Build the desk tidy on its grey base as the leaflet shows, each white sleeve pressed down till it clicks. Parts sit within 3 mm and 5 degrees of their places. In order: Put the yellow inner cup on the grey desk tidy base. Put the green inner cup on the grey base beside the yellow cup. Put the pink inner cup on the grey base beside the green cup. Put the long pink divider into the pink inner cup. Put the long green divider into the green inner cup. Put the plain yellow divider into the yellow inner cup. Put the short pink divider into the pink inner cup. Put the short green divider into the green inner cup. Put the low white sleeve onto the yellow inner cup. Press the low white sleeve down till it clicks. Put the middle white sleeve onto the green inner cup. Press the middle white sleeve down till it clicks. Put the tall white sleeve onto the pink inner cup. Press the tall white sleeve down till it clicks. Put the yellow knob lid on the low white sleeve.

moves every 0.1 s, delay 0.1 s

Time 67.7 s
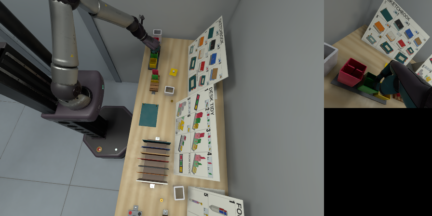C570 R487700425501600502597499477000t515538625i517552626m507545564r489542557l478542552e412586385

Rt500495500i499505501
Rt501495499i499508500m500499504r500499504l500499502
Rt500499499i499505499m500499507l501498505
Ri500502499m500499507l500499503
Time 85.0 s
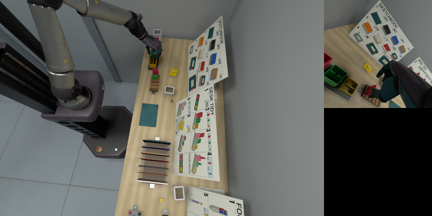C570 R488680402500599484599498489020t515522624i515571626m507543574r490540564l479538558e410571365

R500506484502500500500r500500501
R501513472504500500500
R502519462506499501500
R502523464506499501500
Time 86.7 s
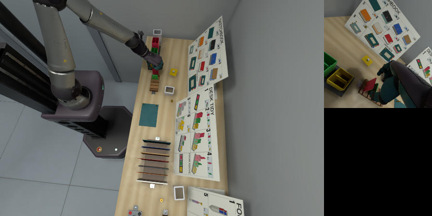C570 R489695389499600492599500490032t515514624i515579626m507543574r490540566l479539559e412573367

hold
hold
Rt500506500i500495500
hold
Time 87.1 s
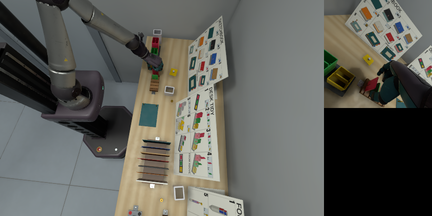C570 R489697389499600492599500489032t515514624i515579626m507543574r490540566l479539559e413575370

Ri500494500
Rt500504500i500496500
Rt500504500i500495499
Rt501514497i501485496m500500498r500500498l500500498
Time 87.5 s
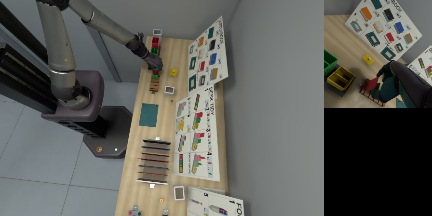C570 R489697389499600492599500490023t515520624i515573626m507543574r490540566l479539559e413575370

R499498500t502523494i503477493m500500497r500500497
R499490500t502522494i503479494m500500497r500500497l501500497
R499480501t501519495i502481495m500500497r500500497
R499468506t501517496i502483496m500500497r500500497l501501498
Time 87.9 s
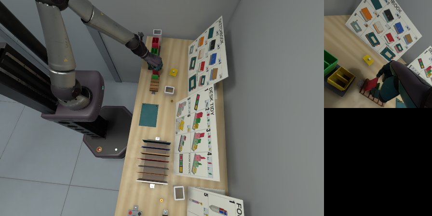C570 R489695389499600492599500490020t515522624i515571625m507543570r490540563l479539556e412574368

R499461514501501499500t501515497i502484497m500500497r500500497l500500498
R497462530t501513497i502486497m500500497r500500497l500500498
R496468545502501498500t501511498i502488498m500500497l500500498
R496474556502500498500t500508498i501491498m500500497r500501497l500501498
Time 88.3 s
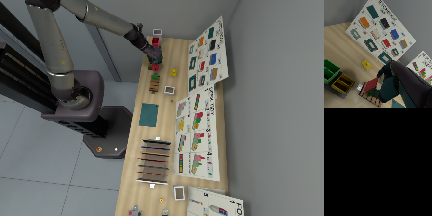C570 R489684395500600493599499489020t515522624i515571625m507543567r490540560l479540554e410570362

R496478560503500497500t500506499i501493499l500501498
R496479561503500497500t500505499i500494499m500501499
R495479562503500497500r499502500
R495478562503500497500
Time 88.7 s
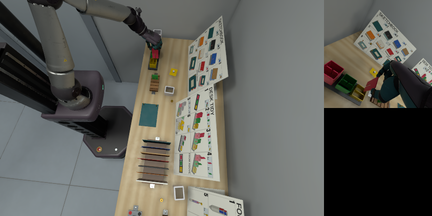C570 R489677414503600495599496489022t515521624i515571625m507544564r490541557l478541552e410572366

R495479562503500497500m500500501l500500501
R496480560
R496482556502500498500
R496492544502500498500t500507499i501493499
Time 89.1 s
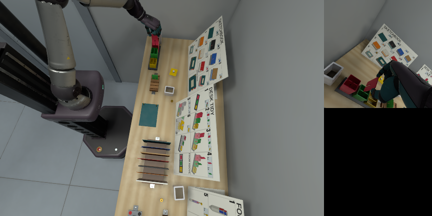C570 R488670435506600498599494488022t515521624i515571625m507544565r489543558l478541553e410576373

R497503530m500501499l501500500
R498508516
R499507507
hold
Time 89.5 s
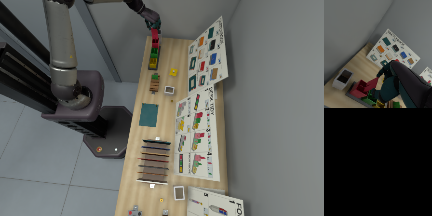C570 R487671445508600499599492488022t515521624i515571625m507545564r489543558l479541553e411581380

R499502499t501506499i501494499m500499501
hold
Ri501495499
Ri500494499
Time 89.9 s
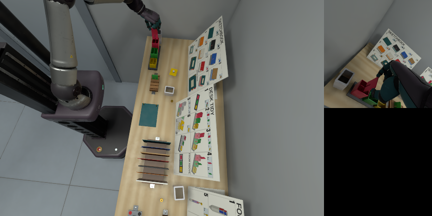C570 R487672445508600499599492488022t515521624i515571625m507544565r489543558l479541553e411582381

Rt500507499
Rt501508499i501492498m500501499
Rr500500499l500501499
Rt500507499
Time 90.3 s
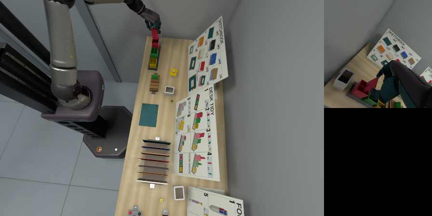C570 R487672445508600499599492488022t515521624i515571625m507545565r489543558l478541553e411582381

Rt500510499i501492499m500500499
R499500499501500499500t500513498i501489498
R499503498t501513498i501488498m500500499r500501499
R499505498t501511498i501488498l500500499
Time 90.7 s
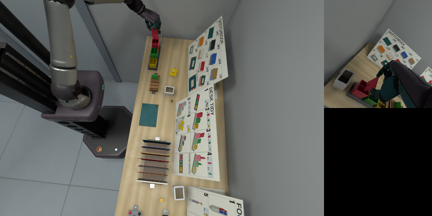C570 R487672445508600499599492488021t514522624i515571625m507545564r490543557l478542552e411582381

R500506498501500499500t501508499i501491499
R499505499t501506499i501493499l501500500
R497503499t501505499i501495499m500500502r500499501l501499502
R498502499500500501500t500504499i500496499m500499503r500498503l501499503
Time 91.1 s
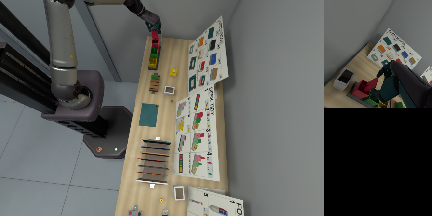C570 R487674445509600500599491488022t515521624i515571626m507545563r490543556l478542551e411582381

R501502499501500504500t500503499i500497499m500499504r500498504l501499503
R504504499501500505500t500503500m500499504l501499503
R505506498501500505500t500504500r500500503
R504506499501500504500t501508499i501492499r500500501l500500501
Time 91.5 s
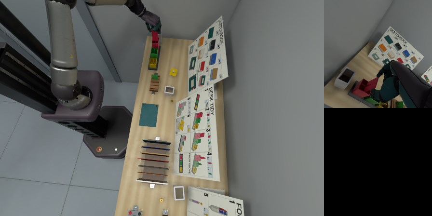C570 R488675445505600501599495488022t515520624i515571625m507544568r490541561l479540555e412582381

R502505499500500503500t501510498i501491498m500501498r500501498l500501498
R501503499500500502500t500509499i501492499m500500497
Rt500506499i501494499m500500497r500501497
Rm500500499r500500499
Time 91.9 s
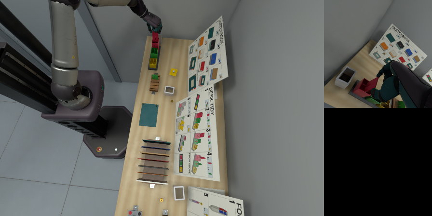C570 R489677445502600501599498488021t515521624i515571625m507544566r490542559l478541554e415583381

Rt501504499i501495499m500500501
Ri500496499m500500502r500499502l500499501
Rt500503500i500497500m500500503l500499502
Rt500507499i500494499r500499502
Rt500510499i501491499m500500499r500500499l501500500
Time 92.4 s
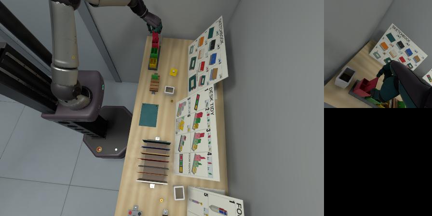C570 R489677445502600501599499488022t515521624i515572625m507544568r490541560l478540554e415583381

Rt500508499i501493499r500501498l501501498
Rt500505499i501494499
R500500499t501504499i501496499r499500500l500501500
R500509499t500503499m500500501r500499502l500499502
R499519499i500497500m500500503r500499503
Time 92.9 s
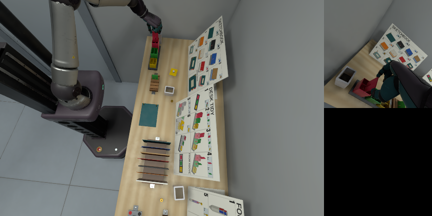C570 R489677445502600501599498488022t515521624i515571625m507544567r490542559l478541554e415584381

R499530499t500505499i500496499l501499502
R499534499t501509499i501492499m499500500r500501500l501500500
R499531499t501508499m500500498r500501498l500501498
R499525499t501505499i501494499r500500498l500500499
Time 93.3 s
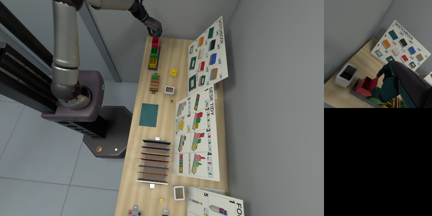C570 R489687445502600501599499488021t515522624i515572626m506544569r490541561l479540555e416588386

R499515499501500500500t500501500i500498500m500500501r500499500
Rt500499500i500501500m500500502r500499502l500500501
R499502499t500497500i500504500l500500501
Rt500496500i500504500
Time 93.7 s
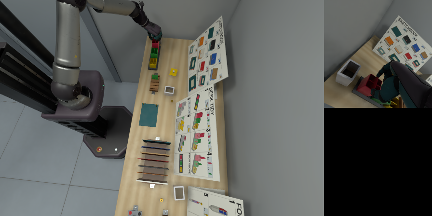C570 R489692445502600501599499488023t515520624i515572626m506544569r490541561l478540555e416589387

hold
Rt500499500i500502500m500500502r500500501l501500501
Rm500500503r500500502l501499502
Rm500500503l501499503
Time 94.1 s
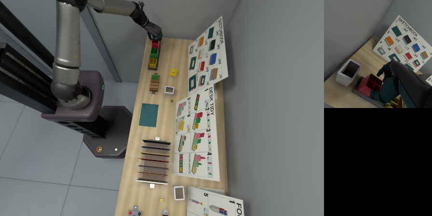C570 R489692445502600502599499488028t515517624i515576626m507544571r490541562l479540556e416589387

Rm500500503r500500502l500500502
Rr500500502l500500502
Rr500500502
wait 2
R499489499
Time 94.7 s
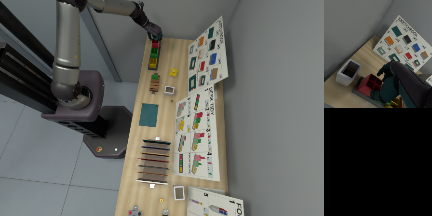C570 R489692445502600502599499488028t515517624i515577626m507544574r490541566l479539559e416589387

R499480496
R499475483
R499477466t501497500i500503500e497476475
R500487450
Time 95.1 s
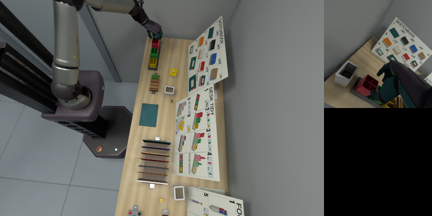C570 R489687443502600502599499488028t515517624i515577626m507544574r490541566l479539559e415587385

R500497440499500500500t500497500
R500505434
R499508432
R499509432
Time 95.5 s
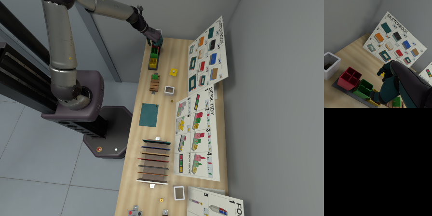C570 R489686424502600501599498488033t515514624i515579626m507544574r490541566l479539559e413578376

R499509432499499501500
R499509432
R499509432
R499510433
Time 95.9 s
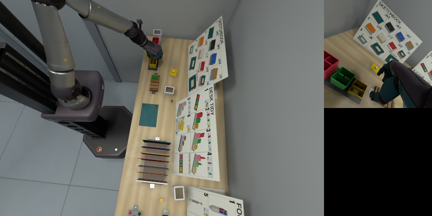C570 R489689402501600500599499489033t515514624i515580626m507544574r490541566l479539559e411573368

R499511437
R499515452
R499518468
R499517484
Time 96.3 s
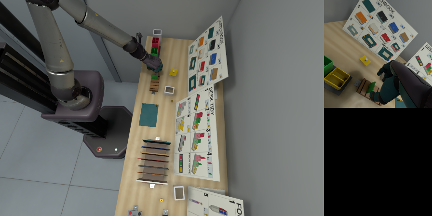C570 R488693383501600500599499489033t515514624i515580626m507544574r490541566l479539559e409571365

R499511493
R499505497
hold
hold
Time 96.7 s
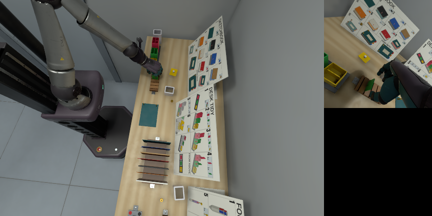C570 R488697381501600500599499489033t515514624i515580626m507544574r490541566l479539559e409574371

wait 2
R499505500500500501500
R499511500
R499516499
R500516499
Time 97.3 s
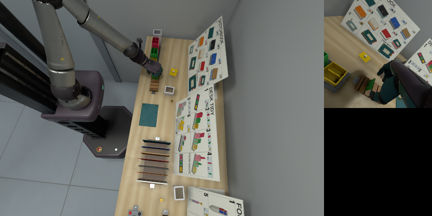C570 R488698381500600500599500489033t515514624i515580626m507544574r490541566l479539559e409575372

R500511499
hold
hold
R499500499t500506500i500495500
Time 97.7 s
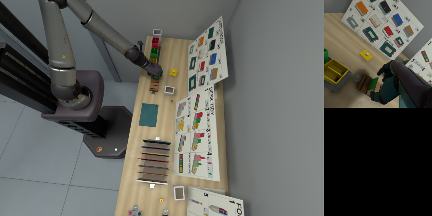C570 R488703381500600500599500489033t515514624i515580626m507544574r490541566l479539559e409579379

hold
Ri500494500
Rt500504500i500495500
Rt500503500i500494499
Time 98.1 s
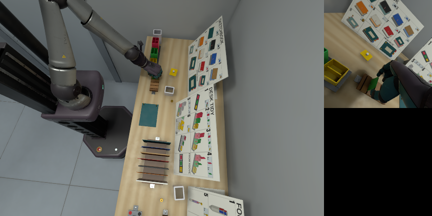C570 R488703381500600500599500489025t515519624i515575626m507544574r490541566l479539559e409580379

Rt501514498i501485497m500500498r500500498l500501498
R499498499t502522495i503478494m500500497r500500497l501500497
R499490499t501519495i502482495m500500497l501500497e504489483
R499480500t501515497i502486497m500500497r500500497l501501497e507480466
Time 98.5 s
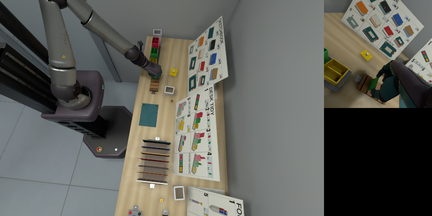C570 R488703381500600500599500489021t515521625i515570625m507544572r490541564l479539558e409580379

R499468506t501511498i501489498m500500497r500500497l501500498e506472452
R498461515500500499500t501508499i501492499m500500497r500500497l500500498e502473451
R497464532500500498500t500506499i500494499m500500497r500500497l500500498e499482466
R495471547500500498500t500505499i500495499m500500497r500501498e497493487
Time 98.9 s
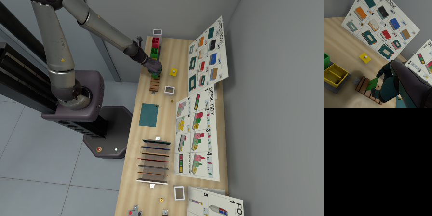C570 R488695383500600500599500489021t515521624i515571626m507544568r490540560l479539555e410572367

R494478558500500497500t500504499i500496499m500500499r499501500l500501500e497501503
R494481563500500497500t500503499m500500501r499501501l500501501
R494482563500500497500t500503500i501497500m500500503r500500502l500500502
R494483563500500497500t500504500i501496500m500500503r500500502l500499502
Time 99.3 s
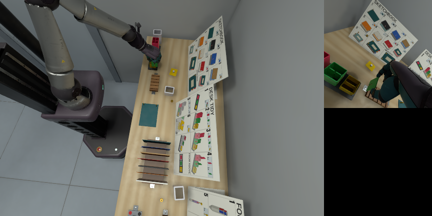C570 R487686402504600500599496489022t515520624i515571625m507544567r490541560l479540554e409572366

R494483562500500497500t500507499i501493499m500500501
R494486558t500506499i500494499l501500500
R495495546500500498500t500504499i500496499r500500499
R497505530r500500499
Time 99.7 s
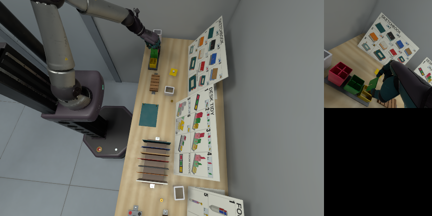C570 R486681420506600499599494489022t515521624i515571626m507544569r490541561l478540556e409574371

R498509516t500503499i500497499m500500501r500500501l500500501
R499507507t500503500m500500502
R499504502t500505500i500496500
Rt500509499i501492499m499500500
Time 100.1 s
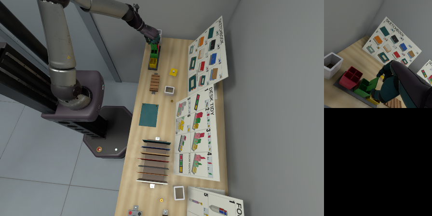C570 R486683428507600499599493489022t515520624i515571625m507544570r490541562l479540556e410578376

Rt501510498i502490498m500500497r500500497l500501498
Rt500507499i501492498
Rt501505499i501494499m500500497l500501498
Rt500504499i500496499m500500499
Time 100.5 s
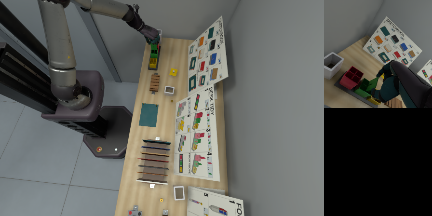C570 R486684428507600499599493489021t515521624i515571626m507544568r490541560l478541555e410578376

Rm500500501r500500501l501499501
Rt500503500i500497500m500500502r500500502
Rt501507499i501494499
Rt501510499i501491499m500500499r500501499l500500499
R500500499500501500500t501507499i501493499m500501498r500501498l500501498
R500503499500502499500t501505499i501494499l500501499
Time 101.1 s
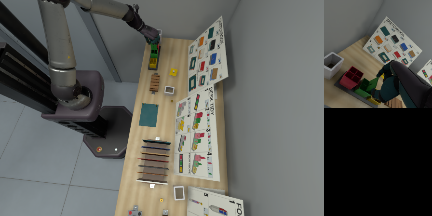C570 R486684428507600499599493489021t515521624i515571626m506544568r490541561l479540555e410578376

R500505499t500504499i500495499m500500501
R499506499t500503499i500496499r500499501l501500501
R499505499t500503500i500497500m500499502r500499502l501499502
R497503499m500500502r500499503
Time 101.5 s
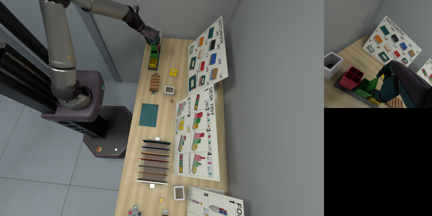C570 R486685428508600499599492487022t515520624i515571626m506544568r490542559l479541554e410579378

R498502499501500501500t500506499i500495499
R500503499501500504500t500504500
R503504498501500505500i501496499
R504506498501500506500t500503500i501497500m500500501l500500501
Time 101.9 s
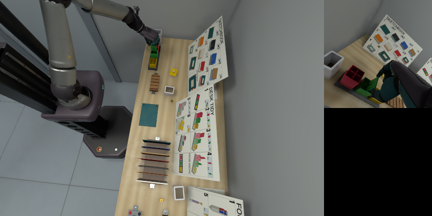C570 R486686428507600499599493487022t515521624i514571626m507544569r490541562l479540556e410579378

R503506498
R502505499500500503500t500503499m500500502r500500501l500500501
R500503499500500502500i500498499l500500501
R500501499r500500501
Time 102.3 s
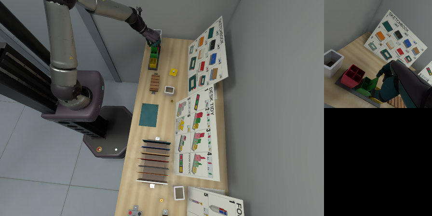C570 R487689428501600500599499487022t515520625i515572626m507544570r490541563l479540557e413580378

Rt500502500m500500501
Rt500505499i500495499
Rt501509499i501491499m500500499r500500499l500500499
Rt501514497i501486497m500500497r500500497l500500498
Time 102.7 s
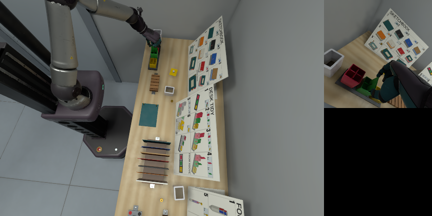C570 R487689428500600500599500487022t515521624i515571625m507544572r490541564l479540557e414580378

Rm500500497l501501498
Rt501511498i502489498m500500497r500500497l501501498
Rt501508499i502492499m500500497r500500497l501501498
Rt500506499i501494499m500500497l500500498
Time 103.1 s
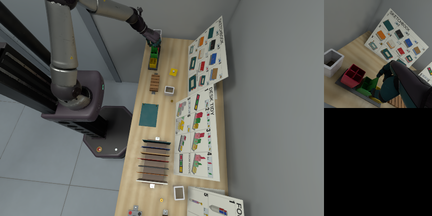C570 R487689428500600500599500487021t515522624i515571625m507544568r490541560l479541555e414580378

R499500499t500504499i500495499r499501499l500500499
R499505499t500503499i500496499m500500501r499501501l500500501
R499512499500499500500t500503500m500500503r500500502
R499518499t500505499i500495499r500500502l500499502
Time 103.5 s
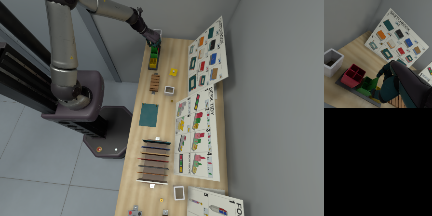C570 R487690428500600500599500487022t515520624i515571625m507544567r490541559l478541554e414580378

R499520500499498499500t501510499i501491499m500500501l500499501
R499519500t501512498i501490498m500501498r500501498l500500498
R499515500t500508499i501493499m500500498r500500498l501501498
R499509499t500502500i500497500m500499500r500500499l501500500
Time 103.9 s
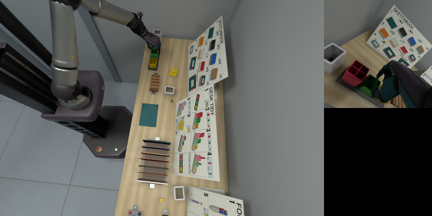C570 R487697428501600499599499489021t515521624i515571626m507544567r490541559l478540553e415584382

Rt500498500i500501500m500499502r500499502l500500502
Rt500496500i500503500
Rt500496500i500504500r500500501
hold
